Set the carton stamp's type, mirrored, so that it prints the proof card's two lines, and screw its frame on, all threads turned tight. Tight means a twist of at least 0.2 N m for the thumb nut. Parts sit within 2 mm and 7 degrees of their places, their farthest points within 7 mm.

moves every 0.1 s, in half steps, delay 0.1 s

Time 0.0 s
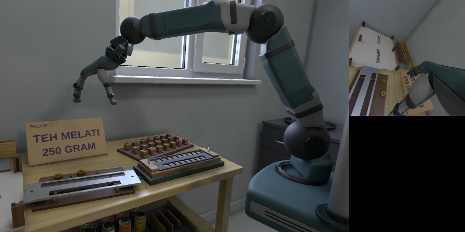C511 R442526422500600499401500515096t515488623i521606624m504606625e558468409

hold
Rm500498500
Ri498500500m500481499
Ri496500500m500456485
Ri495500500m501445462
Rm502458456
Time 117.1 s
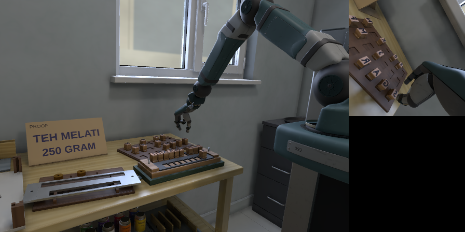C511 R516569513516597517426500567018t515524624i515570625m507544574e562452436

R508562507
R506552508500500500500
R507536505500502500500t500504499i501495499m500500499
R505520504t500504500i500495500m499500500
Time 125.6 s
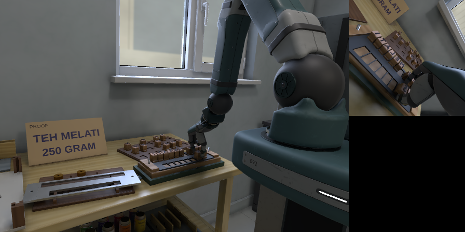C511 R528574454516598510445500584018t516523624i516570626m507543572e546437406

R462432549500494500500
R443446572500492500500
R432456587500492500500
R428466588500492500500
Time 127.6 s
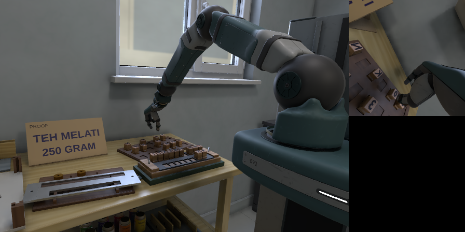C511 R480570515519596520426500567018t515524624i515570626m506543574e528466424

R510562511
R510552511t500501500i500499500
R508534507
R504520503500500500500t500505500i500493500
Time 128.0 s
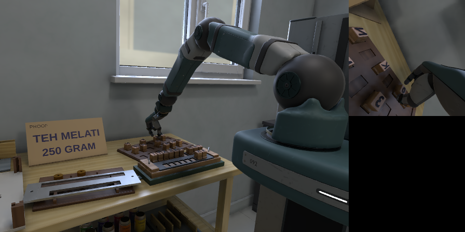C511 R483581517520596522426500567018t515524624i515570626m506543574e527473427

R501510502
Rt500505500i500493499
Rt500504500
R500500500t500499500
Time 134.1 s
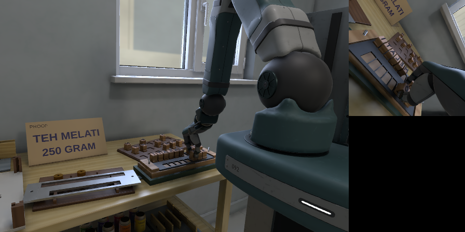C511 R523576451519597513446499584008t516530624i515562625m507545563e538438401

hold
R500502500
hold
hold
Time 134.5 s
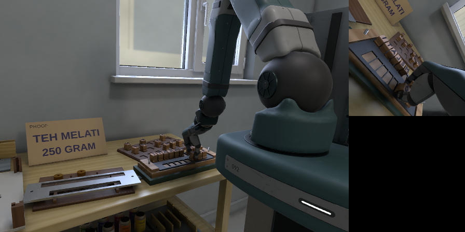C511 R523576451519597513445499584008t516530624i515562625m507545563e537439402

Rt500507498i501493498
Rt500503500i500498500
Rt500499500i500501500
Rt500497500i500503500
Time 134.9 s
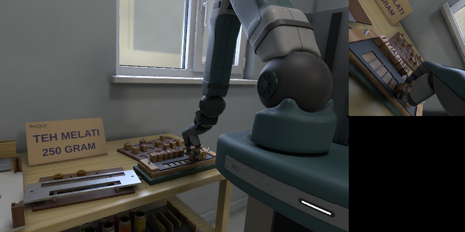C511 R523576451519597513445499584010t516529624i515563625m507545563e537439402

Rt500495500i500505500
Ri500504500
Rt500498500i500504500m500499503
Ri500503500m500500506
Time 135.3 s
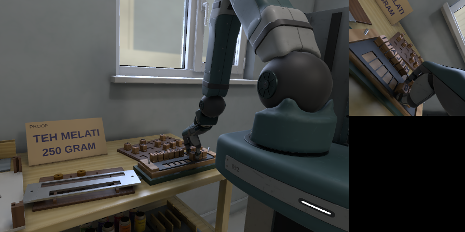C511 R523576451519597513446499584016t516524624i515567625m507544563e537439402

R500494500m500500506
R497468499m500500506
R491440500500498500500m500500505
R471422501500492500500m500499504
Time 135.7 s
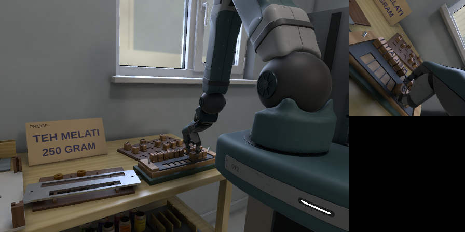C511 R522570451519597513445499584017t516524624i515570625m507544571e539434396

R445420503500486500500m500500502
R416438507500480500500m500500502
R397462505500476500500
R386486506498476501500
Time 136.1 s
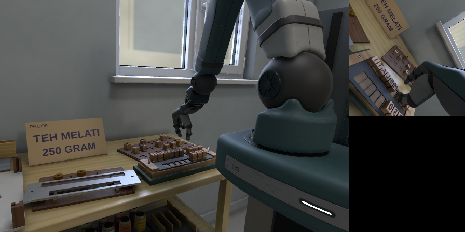C511 R510558452518597515437499577017t516524624i515570625m507543574e538429386

R382498507499478503500
R380508507497484504500
R382514507495488507500
R384520506493492508500
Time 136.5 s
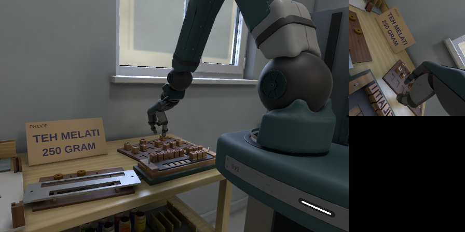C511 R487558454514598516426500568017t516524624i515570625m507543574e530431387

R384524506491496509500
R384526506491498509500
R384526506491500509500
R385526507491502509500
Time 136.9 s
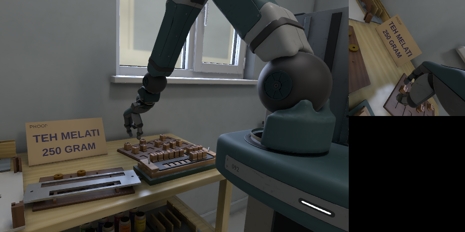C511 R461564456508599509425500566017t516524624i515570625m507543574e516441393

R386526506491502509500
R400524506491502509500
R417520504493504508500
R452510502
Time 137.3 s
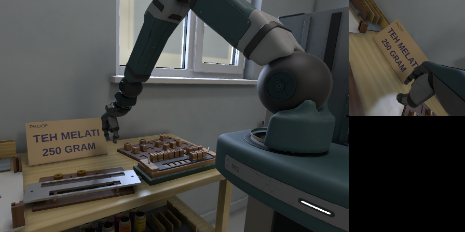C511 R443568457504600504425500567017t516524624i515570625m507543574e508449396

R481504498
hold
hold
hold
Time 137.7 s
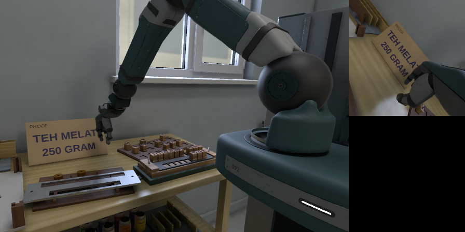C511 R438569457502600502426500567017t516524624i515570625m507543574e504452397

B494500500
B485500500
B473500500
B462500500
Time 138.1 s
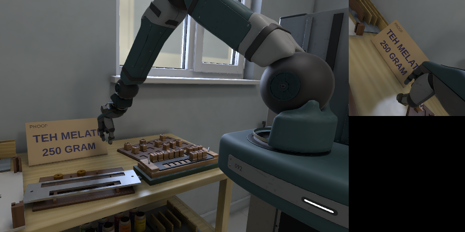C511 R441569459502600503426500567017t516524624i515570625m507543574e506452398

B452500500
B444500500
B437500500
B432500500
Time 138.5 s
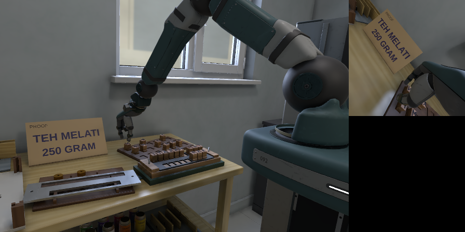C511 R461569473502600503426500567017t516524624i515570625m507543574e527452412

B429500500
B429500500
B430500500
B433500501
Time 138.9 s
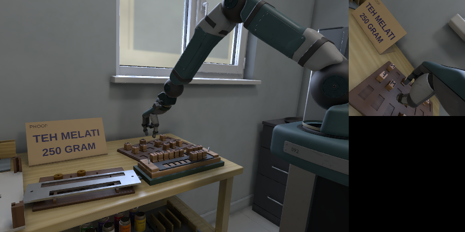C511 R482569487502600503426500567017t516524624i515570625m507543574e545452424

B438500501
B445500500
B453500500
B462500500
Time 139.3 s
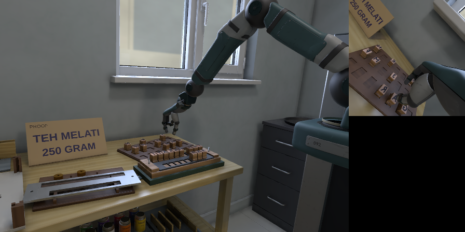C511 R502569501502600503426500567017t516524624i515570625m507543574e566452439

B473500500
B485500500
R497500499
hold
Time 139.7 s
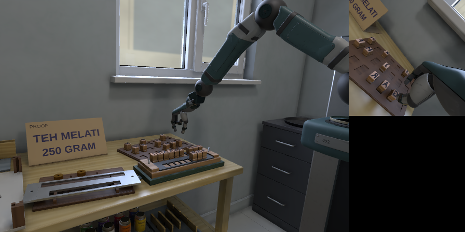C511 R510569506502600502426500567017t516524624i515570625m507543574e576452445

hold
hold
hold
hold
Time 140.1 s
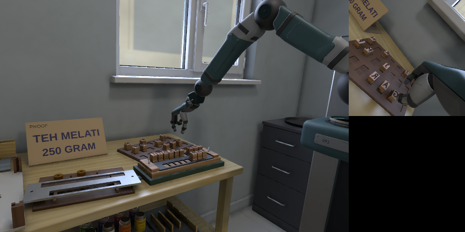C511 R510569506502600503426500567017t516524624i515570625m507543574e576452445

R503526501
R506552504
R506564504
R504554503
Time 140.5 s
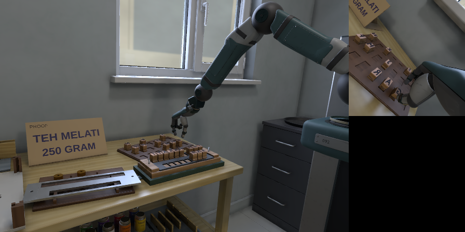C511 R511575507502600503426500567017t516524624i515570625m507543574e575455447

R503536501t499504500i500496499m500500499
R500522500i500496500m499500500
R498510501500500500500i500496500
R500506500t500503500i500497500
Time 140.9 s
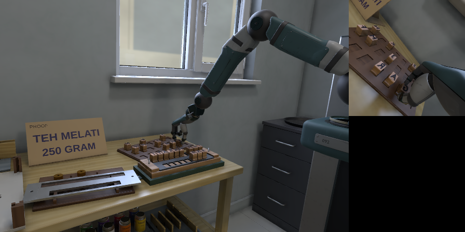C511 R511582507502600503426500567013t515527624i515567625m506543574e573461450

Rt500503500i500496500
Ri500496500
Rt500501500i500501500
Rt500502499i500497499
R500498500t501506498i501494498m500500497
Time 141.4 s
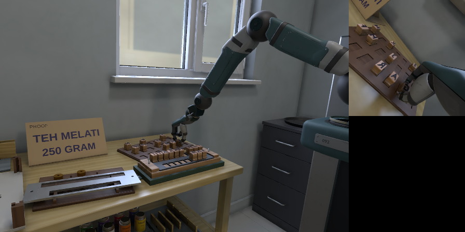C511 R511583507502600503426500567009t515529624i516564626m506543574e572461450

R500492500t501509497i501490497
R500482500t501509498m501500497
R500458500m501500497
R502432499m500500497
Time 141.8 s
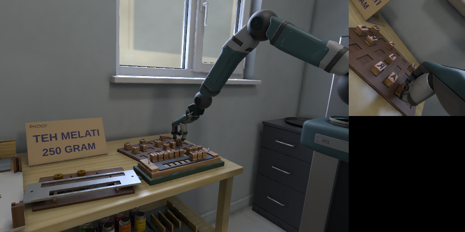C511 R511581507502600503426500567008t515531623i516563625m506544571e573460449

R512412494m500500497
R527406486498504501500m500500497
R543410478498506501500
R559418470496508502500m500500497
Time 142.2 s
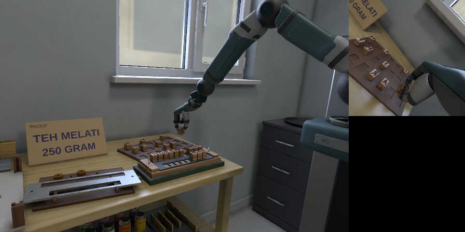C511 R513565506502600503427499568008t515531624i515563625m507544568e579449444

R567424468496510502500
R569426467496510502500m500500497
R561436471498508501500
R550448474498506501500
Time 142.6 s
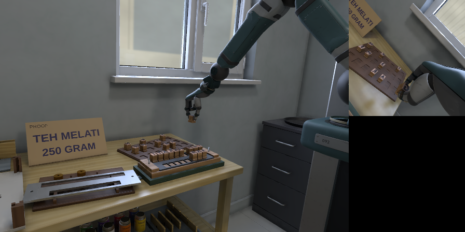C511 R526549499500600501431499573008t515531624i515563625m507544565e591435434

R529470487497504499500t500508498m500501499
R512488496
hold
hold
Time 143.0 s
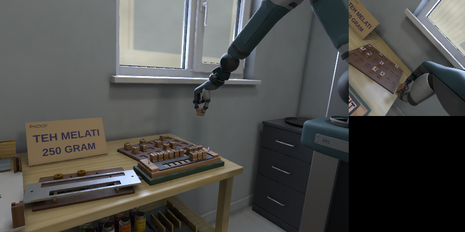C511 R532542496500600500434500575008t515531624i515563625m507544563e597429428

B503500500
B512500500
B526500500
B540500500
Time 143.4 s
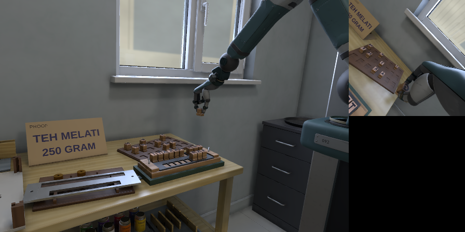C511 R530542494500600500434500575008t515531624i515563625m507545563e593429426

B551500500
B559500500
B565500500
B567500500
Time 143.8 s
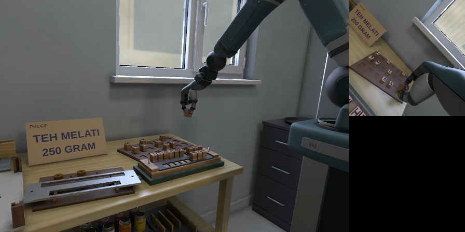C511 R515542484500600500433500575008t515531624i515563625m507545563e580429417

B566500500
B562500500
B554500500
B544500500
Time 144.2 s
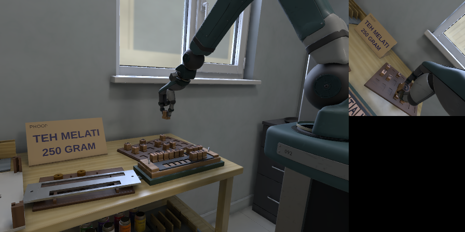C511 R493542469500600500433500575008t515531624i515563625m507545563e558429402

B531500500
B518500500
hold
hold
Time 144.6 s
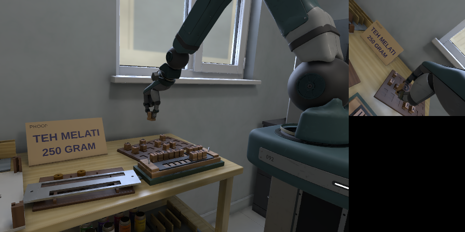C511 R481542461500600500433500575008t515531624i515563625m507545563e546429393

hold
hold
hold
hold
